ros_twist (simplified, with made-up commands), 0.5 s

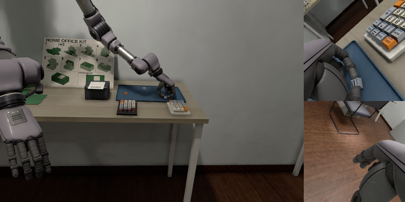R 611 -159 93, 0 0 -100, 100 0 0, 96, tips 15 -12 123, 26 105 124, 5 106 125, -16 106 122, -40 102 103. L 386 606 11, 0 0 -100, -73 -69 0, 4, tips 15 -31 108, 22 -57 110, 5 -43 71, -11 -40 63, -27 -38 57. Base. Camera 1139 -298 460, -64 67 -38, 70 71 6

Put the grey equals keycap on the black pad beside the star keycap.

right_twist: {linear: {x: 0.000, y: 0.000, z: 0.000}, angular: {x: 0.00, y: 0.00, z: 0.00}}
right_gripper: {position: 0.096}
right_thumb: {thumb_x: 0.000, thumb_y: 0.000, thumb_z: 0.000}
right_index: {index_x: 0.000, index_y: 0.000, index_z: 0.000}
right_middle: {middle_x: 0.000, middle_y: 0.000, middle_z: 0.000}
right_ring: {ring_x: 0.000, ring_y: 0.000, ring_z: 0.000}
right_little: {little_x: 0.000, little_y: 0.000, little_z: 0.000}
left_twist: {linear: {x: 0.002, y: -0.111, z: 0.064}, angular: {x: 0.00, y: -0.01, z: -1.06}}
left_gripper: {position: 0.000}
left_thumb: {thumb_x: 0.000, thumb_y: 0.000, thumb_z: 0.000}
left_index: {index_x: 0.000, index_y: 0.000, index_z: 0.000}
left_middle: {middle_x: 0.000, middle_y: 0.000, middle_z: 0.000}
left_ring: {ring_x: 0.000, ring_y: 0.000, ring_z: 0.000}
left_little: {little_x: 0.000, little_y: 0.000, little_z: 0.000}
cmd_vel: {linear: {x: 0.000, y: 0.000}, angular: {z: 0.000}}
